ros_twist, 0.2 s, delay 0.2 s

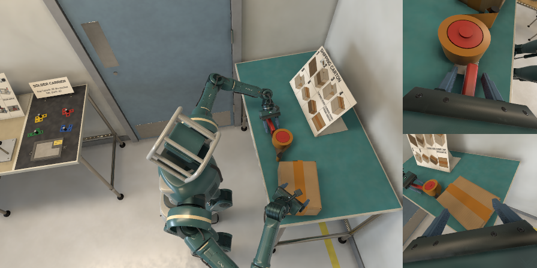R 484 -42 225, 51 58 -63, 76 -65 1, 99. L 425 413 23, 21 -66 -72, -95 -30 0, 55. Base. Camera 246 -497 1468, -13 51 -85, 99 8 -11

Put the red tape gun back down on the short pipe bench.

right_twist: {linear: {x: 0.000, y: 0.000, z: 0.000}, angular: {x: 0.00, y: 0.00, z: 0.00}}
right_gripper: {position: 0.099}
left_twist: {linear: {x: -0.004, y: 0.011, z: 0.042}, angular: {x: 0.00, y: 0.00, z: 0.00}}
left_gripper: {position: 0.055}
cmd_vel: {linear: {x: 0.000, y: 0.000}, angular: {z: 0.00}}
